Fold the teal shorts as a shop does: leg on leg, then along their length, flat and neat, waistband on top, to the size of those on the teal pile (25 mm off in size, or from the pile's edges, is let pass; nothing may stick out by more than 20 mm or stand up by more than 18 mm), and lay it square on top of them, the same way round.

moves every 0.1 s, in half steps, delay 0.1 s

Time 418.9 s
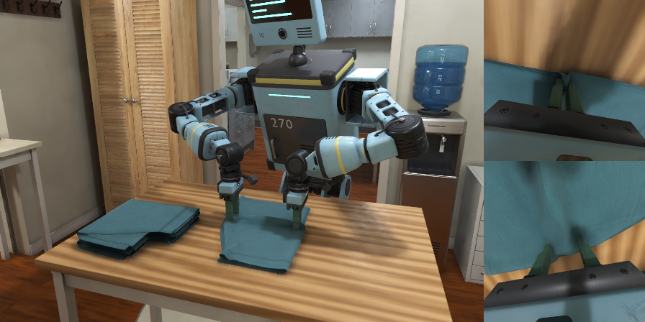C516 R493632547505600499470500405049e444557606 L543634529499600500467500406009e612554502

R481494507496486479500
R483498506496486479500
R485504507496486479500
R487506506495488482497
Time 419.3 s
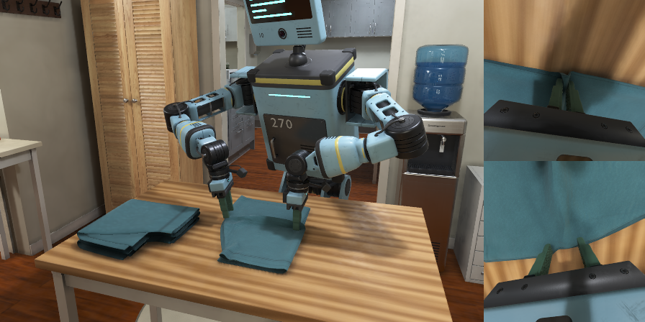C516 R490630548521598497481501402049e439558614 L543634529499600500467500406009e612554502

R491506504496490483497
R494506502497492488500
R496504500498496494500
hold
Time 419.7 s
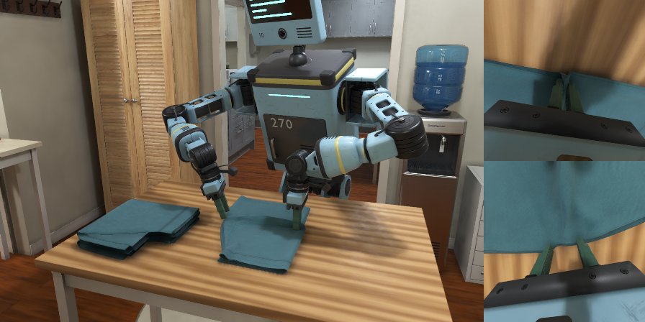C516 R487631549533594496489500401046e437561619 L543634529499600500467500406009e612554502

hold
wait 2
R500506500
R500510500
R499512498
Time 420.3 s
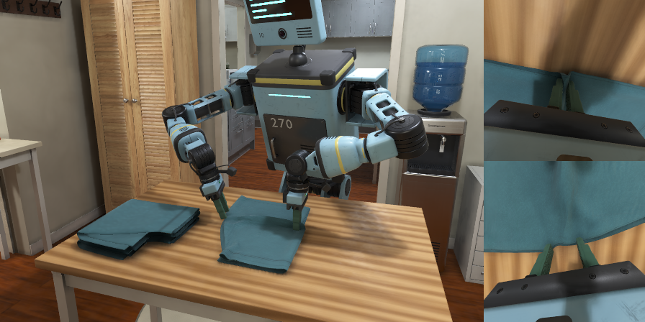C516 R487632549534594496489500401046e437562620 L543634529499600500467500406009e612554502

R499510498
R499506498
hold
hold
